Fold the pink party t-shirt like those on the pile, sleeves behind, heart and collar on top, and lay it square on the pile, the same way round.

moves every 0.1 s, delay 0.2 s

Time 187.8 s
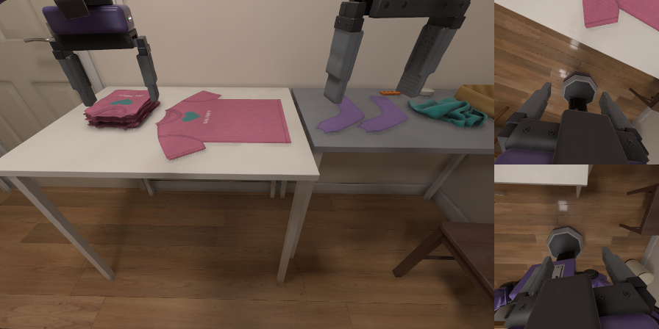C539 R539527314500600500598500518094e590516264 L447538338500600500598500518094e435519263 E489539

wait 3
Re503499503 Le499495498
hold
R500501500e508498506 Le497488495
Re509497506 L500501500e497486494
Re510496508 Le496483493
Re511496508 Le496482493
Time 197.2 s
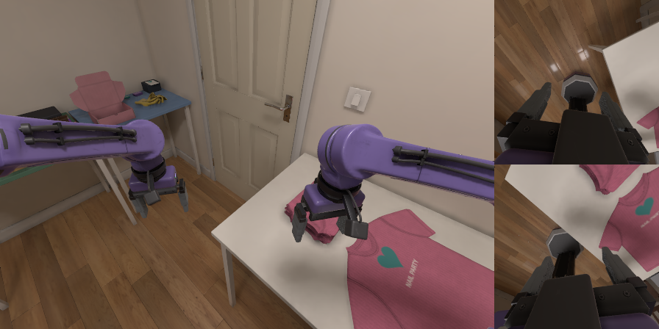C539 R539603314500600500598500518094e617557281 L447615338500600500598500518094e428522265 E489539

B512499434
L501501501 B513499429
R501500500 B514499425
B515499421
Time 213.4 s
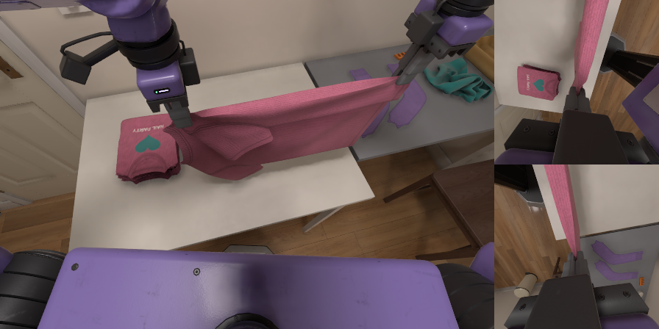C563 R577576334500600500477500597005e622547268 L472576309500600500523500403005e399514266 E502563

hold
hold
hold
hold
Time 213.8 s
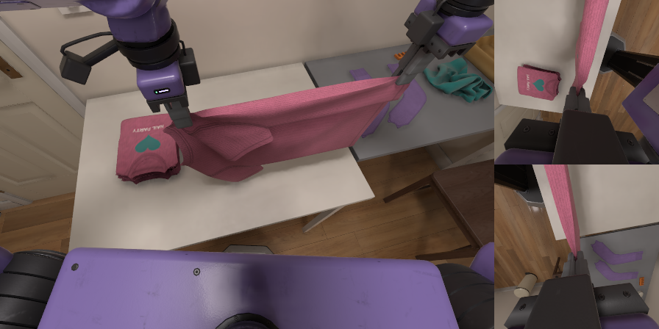C563 R577576334500600500477500597005e622547268 L472576309500600500523500403005e400514266 E502563

hold
hold
hold
hold
hold
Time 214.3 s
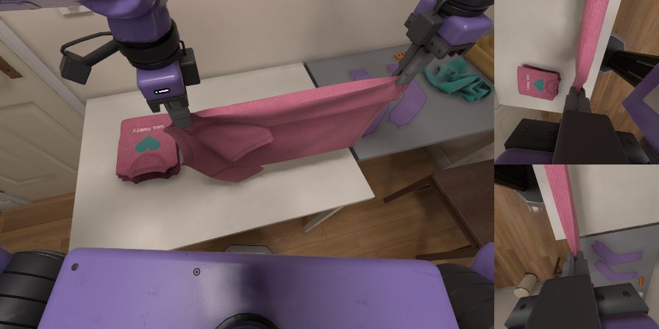C563 R577576334500600500477500597005e622547268 L472576309500600500523500403005e400514266 E502563

R500499502 L499499503
R499498505501500500500 L498498505501500501500e498504505
R498497509502500501500 L497497509e497506508
R497497511 L497497511502500501500e496508509
R496497513503500501500 L496497514503500501500e497507509
R496498515503500501500 L496498515503500501500e497507509
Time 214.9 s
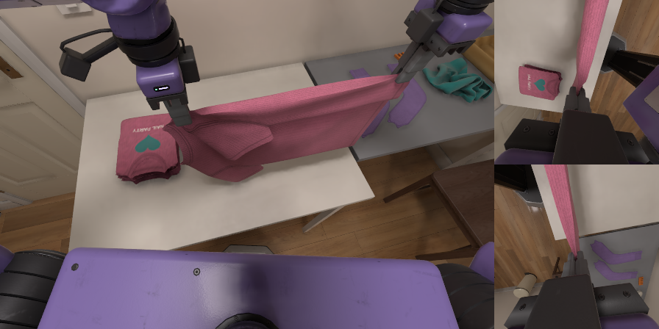C563 R577575335500600501477499597005e621547269 L472576310500600501523501403005e399515268 E502563

R496499516504500501500 L496499516503500501500e497508510
R496501517504500501500 L495501517504500501500e497508510
R495505518504500501500 L495504518504500501500e497508509
R495509519504500501500 L495509519505500501500
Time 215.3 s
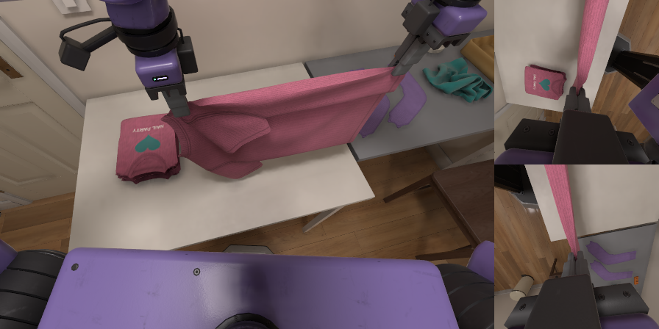C563 R576575340499600504477496597005e620547271 L470575315499600504523504403005e398517271 E502563

R495513520505500501500 L495513520505500501500
R495517520505500501500 L495517520505500501500
R495520520505500501500 L495520520505500501500
R495522520505500501500 L495522520505500501500
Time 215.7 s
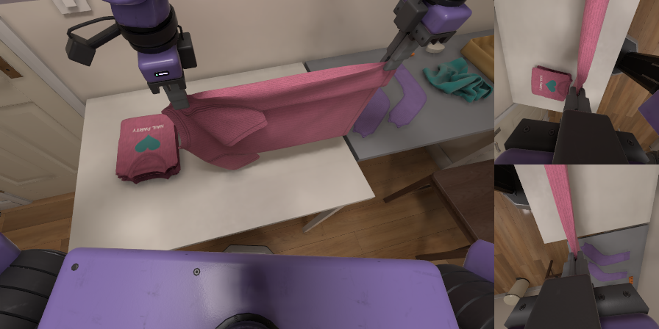C563 R575577346498600508477492597005e618548274 L469577321498600508523509403005e398519274 E502563

R495522521505500501500 L495522520505500501500
R495522521506500501500 L495522520505500501500
R495522520506500501500 L495523520505500501500
R495524519505500501500 L494524520505500501500
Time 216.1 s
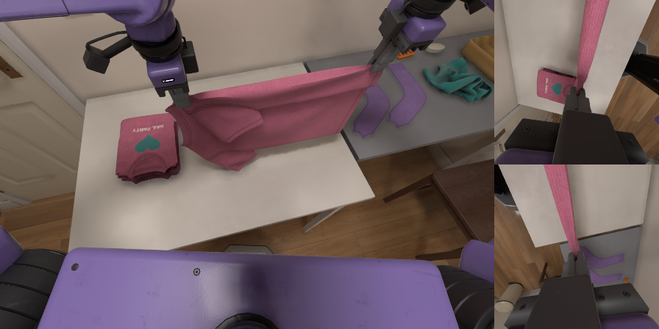C563 R573584352497599513477487596005e618552277 L468584327497599513523514404005e398521277 E502563

R495524519505500501500 L495524519505500501500
R495525520505500501500e498515507 L495524519505500501500
R495524520506500501500 L495524520506500501500
R495524521506500502500 L494524521506500501500
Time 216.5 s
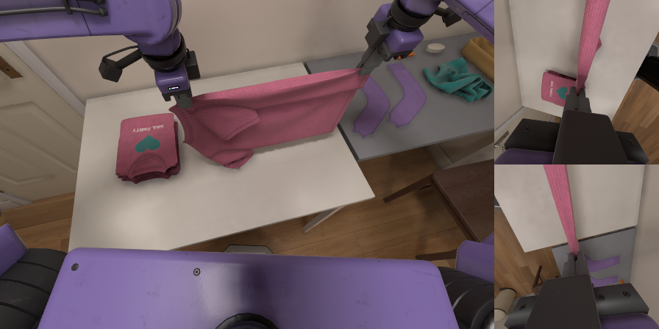C563 R571591359496598518477481596005e617555279 L466591334496598518523519404005e398524280 E502563

R495522522506500502500 L494523522506500501500
R494521522505500501500 L494521522505500502500
R494520523505500501500 L494520523505500502500
R494520523505500501500 L494519524505500501500
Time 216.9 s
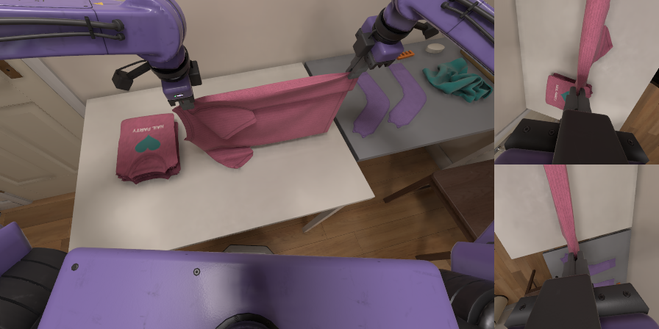C563 R570599366494597524477475594005e616560282 L464599340494597524523525406005e398527283 E502563

R494519523506500501500 L494519523505500501500
R495518522506500501500 L494518523505500501500
R495517521505500501500e492511509 L494517521505500501500
R495517520504500501500e491513510 L494517520505500501500
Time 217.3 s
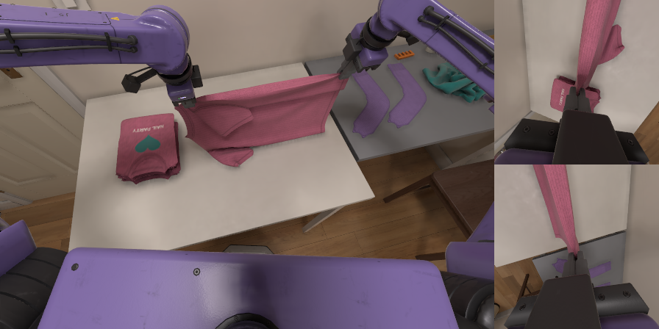C563 R568606373493596529478471593005e613563285 L463606348493596529522530407005e400529287 E502563

R495517520503500501500 L495517519
R495516518503500501500 L495516518
R496515517 L495515517502500500500e502511509
R496514515 L496514516502500500500e501511508
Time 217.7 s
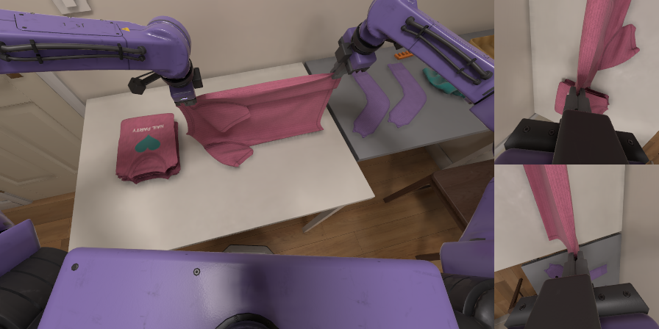C563 R566611380492594533478466591005e610566288 L461612355492594533522534409005e401532290 E502563

R497513514502500500500 L496512514e502510508
R497512513 L497511513502500501500e502508507
R498510511 L497510511
R498509509 L498509509
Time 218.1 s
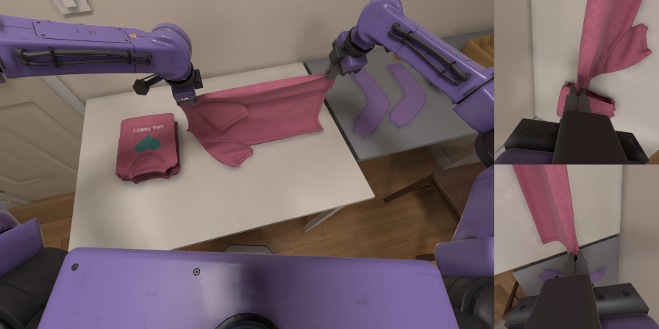C563 R565616385491593534478465591005e607569291 L460616360492593535522536409005e402535293 E502563

R498507508501500500500 L498507508501500500500
R498505506 L498505506501500500500
R499503504
hold
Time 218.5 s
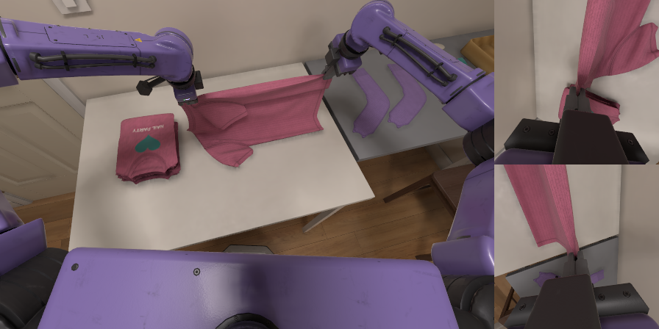C563 R564620389491593535478464590005e604570293 L459620363491593536522537410005e403537295 E502563

hold
L500500500
hold
hold
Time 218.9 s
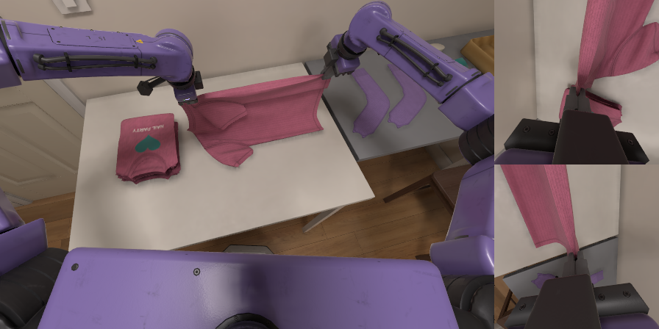C563 R564621390492593536478463590005e604570294 L459620364491593536522537410005e403538295 E502563

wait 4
R500501498501501501500 L500501498501500500500
R501502496 L501502496
R502504493502500501500 L502504492502500500500
R502505490 L503505490502500501500
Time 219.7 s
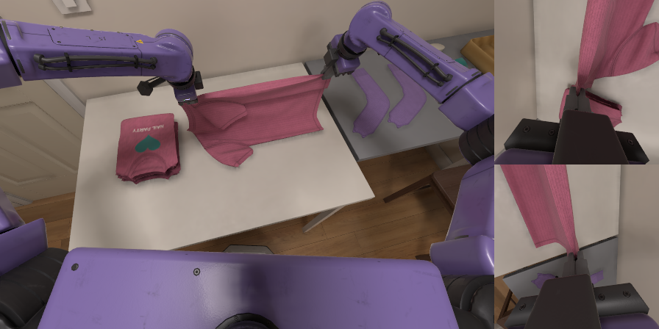C563 R564621390491593536478463590005e604570293 L459620364491593536522537410005e403538295 E502563

R503506488503500500500 L503506488503500501500
R503508486503500500500 L503508486503500501500
R504510484504500501500 L503510485503500501500
R504512484504500501500 L504511484504500501500
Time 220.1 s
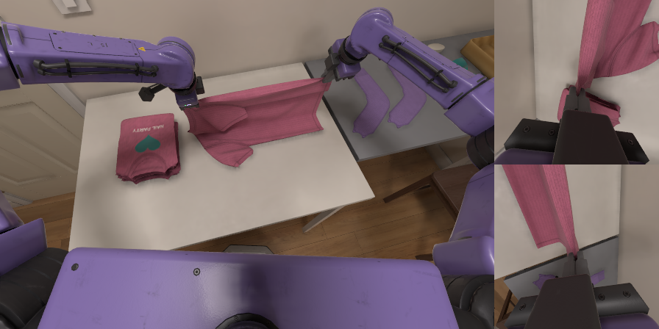C563 R565622387491592538479461589005e607571291 L459622362491592538521539411005e403537295 E502563

R504514483504500501500 L504513483504500501500
R504515482504500501500 L504515482505500501500
R505517482505500502500 L504517482505500501500e502502503
R505518482506500502500e517511480 L505519482505500501500e504504505
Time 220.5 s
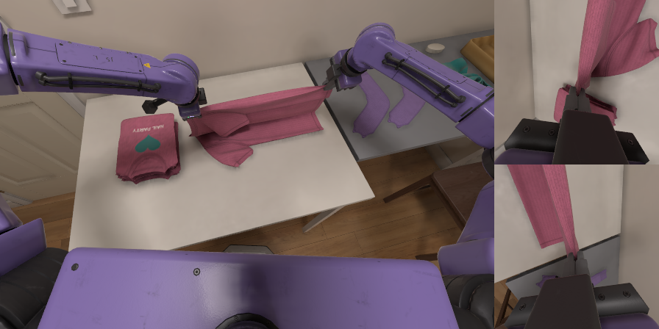C563 R566626382490590542479457588005e613572286 L460626357490590542521543412005e403536295 E502563

R505520482506500502500 L505520481506500501500e506505506
R504520481506500501500 L505521481506500502500e508506508
R504521481506500501500 L505521481506500502500e508504508
R504521480505500501500 L504521481506500502500
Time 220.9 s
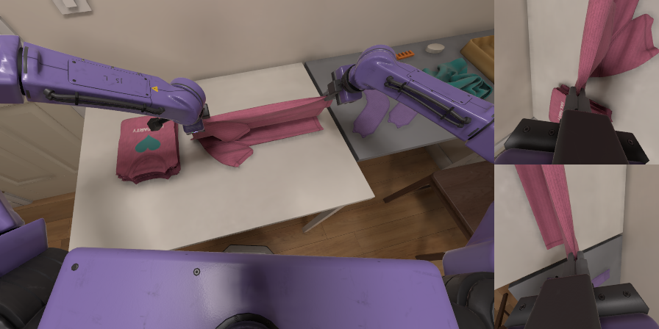C563 R567631376489587547480451585005e618575280 L462631351489588547521548415005e405537296 E502563

R505521480505500502500 L505521480505500501500
R505521480505500502500 L505521480505500501500
R505520481505500502500 L505520480505500501500
R505520481505500501500 L505520481505500501500
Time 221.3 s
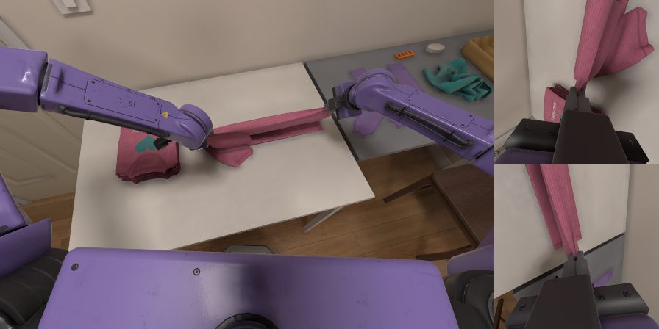C563 R569638370488584553480446582005e622577273 L463638345487584553520554418005e408539299 E502563

R505519482505500501500 L504519482505500501500
R504518482505499501500 L504518482505500501500
R504517483504500501500 L504517483504500501500
R504516484503500501500 L504516483503500501500e513514510
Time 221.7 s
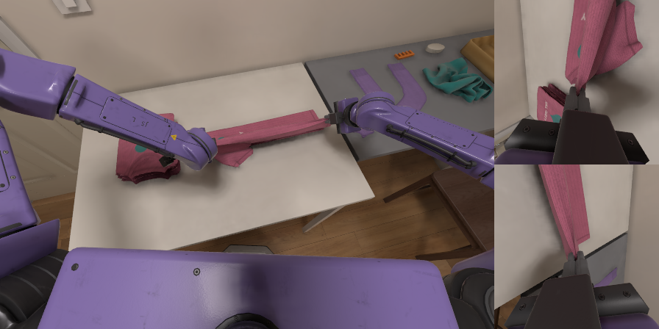C563 R570645364487581557481441579005e625579267 L465645339486581557519559421005e413541302 E502563

R504514485503500501500 L504514485503500501500
R503514486 L504513485
R503512487502500501500 L503511488502500501500
R503511489 L502510489502500500500
